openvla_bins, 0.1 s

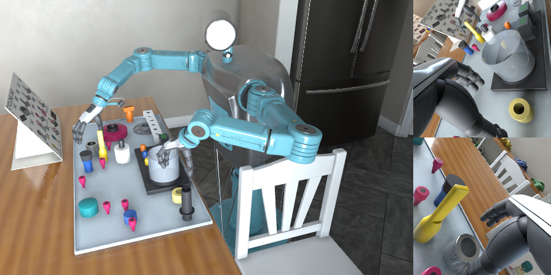R -474 0 1475, -8 91 41, -66 26 -70, 89, tips 15 -5 124, 22 98 125, 4 99 125. L -95 97 1165, 0 87 50, 85 26 -46, 81, tips 15 3 124, 21 -94 125, 4 -93 125. Base. Camera 804, 0 -87 -49

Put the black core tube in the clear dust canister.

128 128 128 128 128 128 236 128 128 128 128 128 128 128 128 128 134 134 117 128 128 128 195 128 127 128 128 130 128 128 128 128 128 128 128
